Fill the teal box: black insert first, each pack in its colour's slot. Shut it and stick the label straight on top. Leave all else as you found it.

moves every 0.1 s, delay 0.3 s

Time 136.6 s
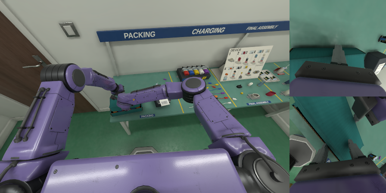C557 R468661339492592540516462591065e551582313 L457673369534592521591463518000e435556306

hold
hold
hold
R501502501500501500500
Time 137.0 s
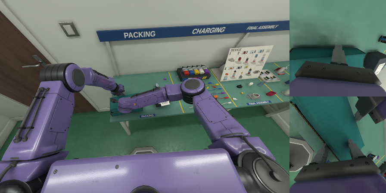C557 R469663338491588546516455588065e552584313 L457673369534592520591463518000e435556306

hold
R501501501500501500515
R500501500500500500500
R499501499
R499502495
R500504491
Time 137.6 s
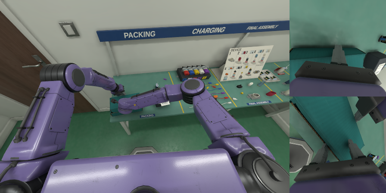C557 R469664338491588547516455588067e552584313 L457673369534592520591463518000e435556306

R501507489501501501500
R502511489
R502513491
R502514493
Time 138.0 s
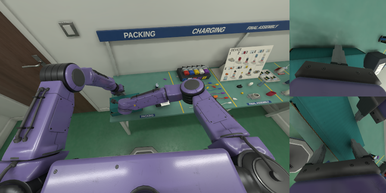C557 R468664337491588547516454587081e551584313 L457673369534592520591463518000e435556306

R501515495
R501514496
R501513497
R501512497
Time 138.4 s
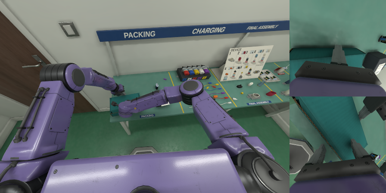C557 R469667335490587549517453587081e551586312 L457673369534592520591463518000e435556306

R500511498
R500510498
R500509499
R500509499499500500500
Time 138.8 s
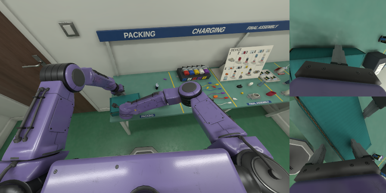C557 R469671334490587548517453587081e550588312 L457673369534592520591463518000e435556306

hold
hold
hold
R500493498499500500500 L497490502
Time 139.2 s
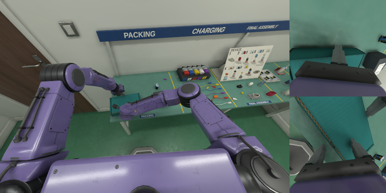C557 R469673334491587549517453587081e550589311 L457673369534592520591463518000e435556306

R500481495501499500500 L494479503
R502473482505497499500 L488469504
R508470469509495498500 L482465501
R523476462514493497500 L470466495
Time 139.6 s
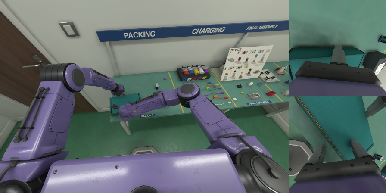C557 R469673334491586549517452586081e549589312 L457672369534592520591463518000e435556306

R539481465516492496466 L457469490500500500540
R555488480517491496500e523472506 L444473485500500500540
R565492495516492496500e533475505 L436475482500500500540
R569497507514493497500e541477504 L433476479500500500523
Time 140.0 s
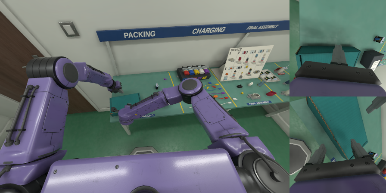C557 R471665327490583555513446583080e550582313 L452663370534592521591463518000e433548304

R567498513512494497500e541480501 L432477478
R560500514510495497500 L434478478
R554500515509496498500 L437479479
R554500516509496498500 L447483483
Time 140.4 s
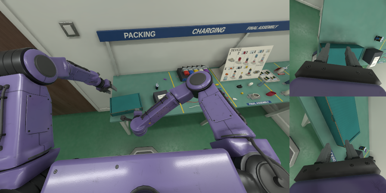C557 R488662323487573568503432573046e558574314 L434655365534592521591463518050e423540299

R558500518509496498500 L459488487
R564499519510495497500 L475492492
R569499520511495497500
R569497518511494497500
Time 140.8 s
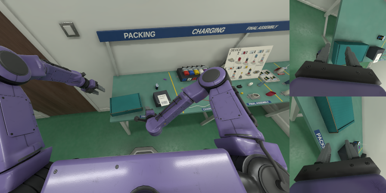C557 R506662327485565574498425566046e569569314 L415649359534592521591462518050e412535293

R566495517511495498500
R555494512509495498500
R541494507508496498500
R526495503
